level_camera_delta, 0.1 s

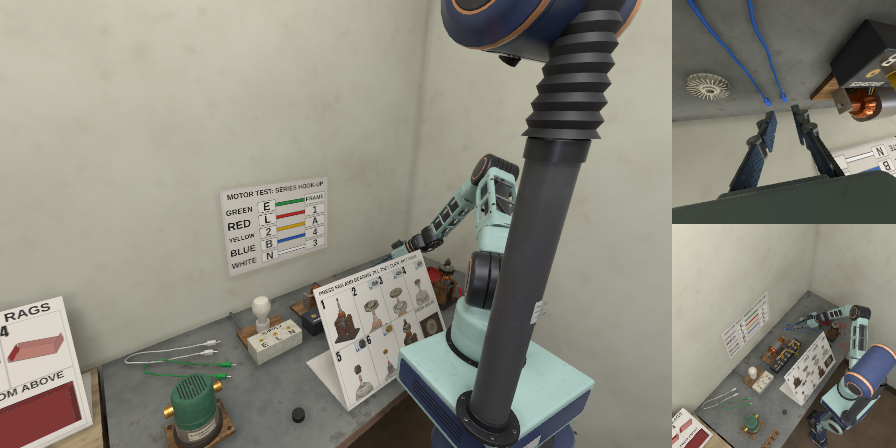R 170 592 1112, -68 66 33, -44 0 -90, 29. Base. Camera 671, 1 34 94, 100 -2 0

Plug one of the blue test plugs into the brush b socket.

R482512508499500499500 B500500500
